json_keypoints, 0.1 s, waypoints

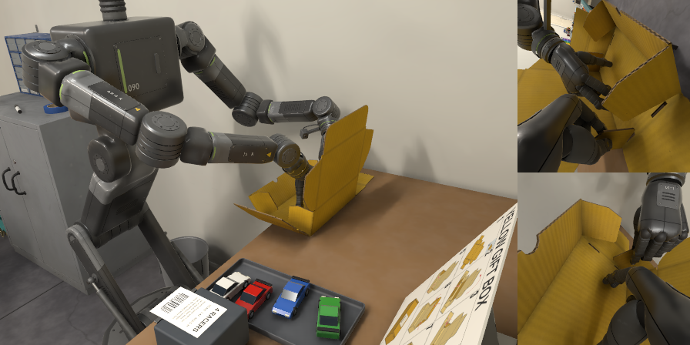R 477 187 814, 16 0 -99, 15 99 2, 96, tips 15 -14 122, 24 105 124, 6 110 125, -10 40 67, -21 39 60. L 505 307 854, 59 -3 -81, -5 100 -7, 0, tips 13 -42 124, 16 -53 125, 6 -45 63, -10 -43 56, -22 -42 51. Base. Camera 970 -730 1390, -54 73 -41, 82 57 -5
{"right": {"points": [457.4, 187.7, 932.2, 468.2, 130.1, 812.5, 485.1, 244.8, 815.0], "thumb": [14.9, -14.4, 121.7], "index": [24.3, 105.4, 124.2], "middle": [5.7, 110.3, 124.7], "ring": [-10.0, 40.1, 66.5], "little": [-20.9, 38.9, 59.5]}, "left": {"points": [434.2, 310.1, 951.1, 504.0, 316.8, 853.2, 505.1, 296.9, 854.6], "thumb": [13.2, -41.9, 123.8], "index": [16.4, -53.1, 125.3], "middle": [6.5, -45.4, 62.8], "ring": [-10.0, -43.0, 55.6], "little": [-21.8, -41.5, 51.1]}, "base": [0.0, 0.0, 0.000]}

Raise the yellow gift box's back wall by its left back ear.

{"right": {"points": [457.9, 185.1, 918.8, 467.7, 128.1, 799.7, 484.0, 238.8, 800.6], "thumb": [17.1, -8.2, 123.6], "index": [22.1, 96.4, 126.5], "middle": [6.7, 99.4, 126.8], "ring": [-10.1, 40.3, 66.1], "little": [-20.5, 38.9, 59.3]}, "left": {"points": [429.0, 311.1, 946.9, 498.5, 317.7, 848.8, 499.8, 297.6, 850.4], "thumb": [22.5, -72.9, 107.8], "index": [23.1, -22.3, 107.6], "middle": [6.4, -44.0, 63.4], "ring": [-10.2, -42.5, 55.8], "little": [-21.4, -41.5, 51.2]}, "base": [-0.1, 0.0, 0.000]}
